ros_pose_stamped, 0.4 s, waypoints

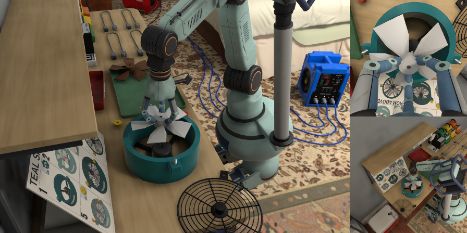R 358 221 158, 0 -2 -100, 36 93 -2, 33, tips 0 -25 145, 21 13 145, -21 12 145. Base. Camera 529 974 772, -22 -75 -62, -96 27 1
pose: {position: {x: 0.3580, y: 0.2211, z: 0.1576}, orientation: {x: 0.185, y: 0.983, z: -0.009, w: 0.003}}
gripper: {position: 0.0332}
thumb: {thumb_x: 0.0000, thumb_y: -0.0249, thumb_z: 0.1450}
index: {index_x: 0.0212, index_y: 0.0126, index_z: 0.1452}
middle: {middle_x: -0.0212, middle_y: 0.0117, middle_z: 0.1447}
base: {forward: 0.0000, left: 0.0000, turn_left: 0.000}

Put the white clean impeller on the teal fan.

pose: {position: {x: 0.3585, y: 0.2322, z: 0.1272}, orientation: {x: 0.185, y: 0.983, z: -0.004, w: 0.002}}
gripper: {position: 0.0191}
thumb: {thumb_x: 0.0000, thumb_y: -0.0038, thumb_z: 0.1347}
index: {index_x: -0.0078, index_y: -0.0044, index_z: 0.1263}
middle: {middle_x: 0.0068, middle_y: -0.0023, middle_z: 0.1277}
base: {forward: -0.0001, left: 0.0000, turn_left: -0.001}
